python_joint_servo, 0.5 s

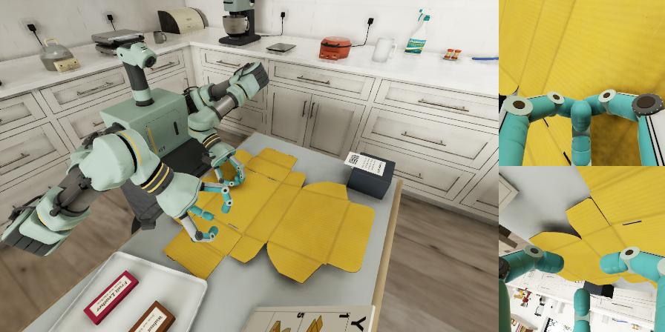R joints 99 51 -59 94 -125 107 73, 587 -262 136, 54 33 -78, -48 88 4, 40, tips 0 -28 133, 24 14 132, -24 14 133. L joints 118 10 -103 125 -156 100 -39, 500 -46 31, 79 -15 -59, -45 -79 -40, 0, tips 0 8 133, 5 -6 133, 8 4 121. Torso joints 76. Base. Camera 812 -484 555, -41 64 -64, 84 54 -1
right.servo_j([1.720, 0.884, -1.035, 1.644, -2.182, 1.874, 1.265])
right.gripper.move(0.040)
right.move_thumb(0.000, -0.028, 0.133)
right.move_index(0.024, 0.014, 0.132)
right.move_middle(-0.024, 0.014, 0.133)
left.servo_j([2.064, 0.169, -1.804, 2.188, -2.715, 1.747, -0.675])
left.gripper.move(0.000)
left.move_thumb(0.000, 0.008, 0.133)
left.move_index(0.005, -0.006, 0.133)
left.move_middle(0.008, 0.004, 0.121)
torso.move(0.076)
base.move(0.000, 0.000, 0.000)

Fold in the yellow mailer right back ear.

right.servo_j([1.618, 0.771, -0.948, 1.401, -2.209, 1.760, 1.535])
right.move_index(0.024, 0.014, 0.133)
left.servo_j([2.024, 0.158, -1.842, 2.173, -2.761, 1.732, -0.656])
left.move_thumb(0.000, 0.005, 0.130)
left.move_index(0.000, -0.003, 0.129)
left.move_middle(-0.001, -0.001, 0.131)
